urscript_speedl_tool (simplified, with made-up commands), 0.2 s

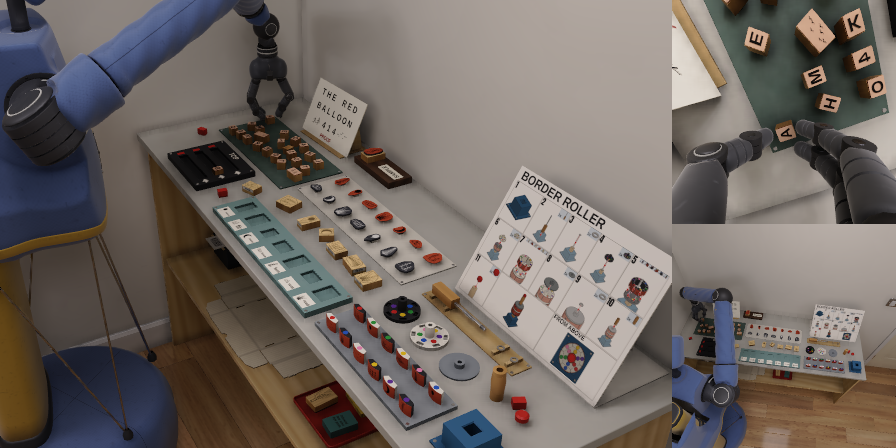R -201 1028 2349, 0 100 -1, -100 0 -8, 28, tips 0 -26 176, 15 24 178, -15 25 178. Base. Camera 1065, 0 52 85, 100 0 0

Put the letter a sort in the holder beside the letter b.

speedl(in_tool([-0.002, 0.001, 0.023, 0.00, 0.00, 0.00]), a=5)
rq_move(208)
set_thumb([0.000, 0.000, 0.000])
set_index([0.000, 0.000, 0.000])
set_middle([0.000, 0.000, 0.000])
set_base([0.000, 0.000, 0.00])
